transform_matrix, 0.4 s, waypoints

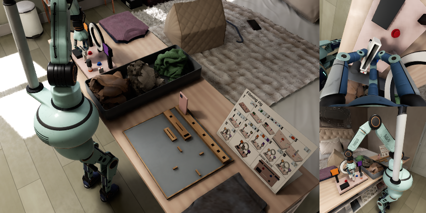R 352 313 938, -1 -1 -100, 95 -31 -1, 8, tips 0 -21 147, 6 4 144, -5 5 146. Base. Camera -570 -1036 2098, 53 42 -74, 62 -79 -1
matrix: 0.312 0.950 -0.013 0.352 0.950 -0.312 -0.005 0.313 -0.009 -0.010 -1.000 0.938; gripper: 0.008; thumb: 0.000 -0.021 0.147; index: 0.006 0.004 0.144; middle: -0.005 0.005 0.146
base: 0.000 0.000 0.000

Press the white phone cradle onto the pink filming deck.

matrix: 0.324 0.946 -0.014 0.352 0.946 -0.324 0.006 0.314 0.001 -0.015 -1.000 0.935; gripper: 0.009; thumb: -0.001 0.003 0.134; index: -0.013 -0.011 0.129; middle: 0.013 -0.013 0.129
